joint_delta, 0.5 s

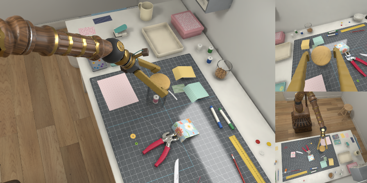R joints -19 35 94 -57 22 -104, 1082 252 189, 66 -10 -74, -15 -99 0, 119. Camera 685 -383 1167, 24 52 -82, 94 -34 5

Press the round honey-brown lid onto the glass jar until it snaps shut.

R494474511527512475500
